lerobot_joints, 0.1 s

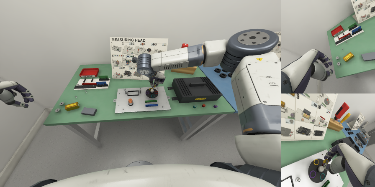R joints 105 23 -112 100 73 -96 130, 562 -131 86, -1 -1 -100, 58 -82 0, 10, tips 16 33 125, 24 58 125, 7 58 126, -10 41 60, -22 40 54. L joints 96 105 -78 129 78 -75 37, 395 455 188, 0 1 -100, -98 -21 0, 12, tips 15 -33 124, 24 -61 126, 6 -61 125, -10 -40 66, -22 -39 60. Torso joints 621. Base. Head -5 49. Camera 128 -6 510, 65 -5 -76, -8 -100 0
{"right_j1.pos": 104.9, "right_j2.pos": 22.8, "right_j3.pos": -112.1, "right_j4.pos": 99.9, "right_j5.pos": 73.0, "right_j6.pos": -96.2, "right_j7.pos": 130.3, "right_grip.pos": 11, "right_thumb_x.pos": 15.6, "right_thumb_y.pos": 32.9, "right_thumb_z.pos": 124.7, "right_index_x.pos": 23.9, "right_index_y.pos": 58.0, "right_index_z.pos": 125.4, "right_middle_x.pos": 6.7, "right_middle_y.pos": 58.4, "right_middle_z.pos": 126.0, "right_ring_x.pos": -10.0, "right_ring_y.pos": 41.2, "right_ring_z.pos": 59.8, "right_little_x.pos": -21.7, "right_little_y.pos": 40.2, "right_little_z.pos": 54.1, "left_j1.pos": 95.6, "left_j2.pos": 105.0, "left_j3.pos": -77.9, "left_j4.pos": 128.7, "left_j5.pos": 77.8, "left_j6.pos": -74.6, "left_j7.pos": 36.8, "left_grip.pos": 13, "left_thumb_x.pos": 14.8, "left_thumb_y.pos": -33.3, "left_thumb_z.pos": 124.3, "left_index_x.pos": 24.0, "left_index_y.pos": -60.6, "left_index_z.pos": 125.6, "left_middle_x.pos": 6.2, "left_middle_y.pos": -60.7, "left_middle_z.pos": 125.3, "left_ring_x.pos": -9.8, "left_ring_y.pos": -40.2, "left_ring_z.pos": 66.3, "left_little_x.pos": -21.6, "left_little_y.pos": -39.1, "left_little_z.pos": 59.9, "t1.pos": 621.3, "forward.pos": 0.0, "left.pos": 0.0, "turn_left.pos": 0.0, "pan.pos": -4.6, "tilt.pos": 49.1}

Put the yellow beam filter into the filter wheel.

{"right_j1.pos": 102.3, "right_j2.pos": 20.2, "right_j3.pos": -112.7, "right_j4.pos": 96.3, "right_j5.pos": 70.7, "right_j6.pos": -93.9, "right_j7.pos": 129.2, "right_grip.pos": 0, "right_thumb_x.pos": 15.6, "right_thumb_y.pos": 38.8, "right_thumb_z.pos": 123.3, "right_index_x.pos": 23.4, "right_index_y.pos": 55.4, "right_index_z.pos": 124.6, "right_middle_x.pos": 6.5, "right_middle_y.pos": 54.6, "right_middle_z.pos": 124.6, "right_ring_x.pos": -10.5, "right_ring_y.pos": 41.7, "right_ring_z.pos": 60.2, "right_little_x.pos": -21.1, "right_little_y.pos": 40.2, "right_little_z.pos": 54.9, "left_j1.pos": 95.7, "left_j2.pos": 105.0, "left_j3.pos": -77.9, "left_j4.pos": 128.8, "left_j5.pos": 77.8, "left_j6.pos": -74.6, "left_j7.pos": 36.8, "left_grip.pos": 13, "left_thumb_x.pos": 14.8, "left_thumb_y.pos": -33.1, "left_thumb_z.pos": 124.3, "left_index_x.pos": 24.1, "left_index_y.pos": -61.0, "left_index_z.pos": 124.9, "left_middle_x.pos": 6.2, "left_middle_y.pos": -60.9, "left_middle_z.pos": 125.3, "left_ring_x.pos": -9.9, "left_ring_y.pos": -40.2, "left_ring_z.pos": 66.3, "left_little_x.pos": -21.4, "left_little_y.pos": -39.2, "left_little_z.pos": 60.0, "t1.pos": 621.6, "forward.pos": 0.0, "left.pos": 0.0, "turn_left.pos": 0.0, "pan.pos": -4.6, "tilt.pos": 49.1}
